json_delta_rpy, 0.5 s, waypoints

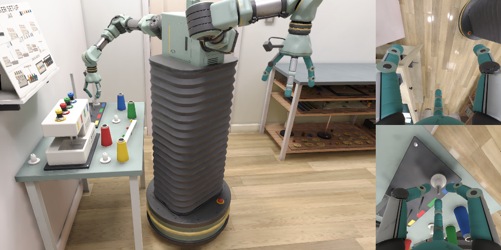R 294 -571 82, 0 0 -100, -91 42 0, 36, tips 0 -26 146, 22 13 146, -22 13 147. L 163 585 443, 0 0 -100, 0 -100 0, 142, tips 0 82 147, 71 -41 147, -71 -41 147. Base. Camera 930 957 698, -61 -65 -46, -74 67 3

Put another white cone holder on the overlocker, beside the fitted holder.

{"right": {"position": {"x": -3.7, "y": 74.8, "z": 27.3}, "rotation": {"roll": 0.0, "pitch": 0.1, "yaw": 20.0}, "thumb": {"thumb_x": 0.0, "thumb_y": 0.4, "thumb_z": 0.0}, "index": {"index_x": 0.1, "index_y": 0.2, "index_z": 0.0}, "middle": {"middle_x": -0.2, "middle_y": 0.2, "middle_z": 0.0}}, "left": {"position": {"x": 0.1, "y": 0.1, "z": -0.1}}, "base": {"forward": -0.1, "left": 0.0, "turn_left": 0.0}}
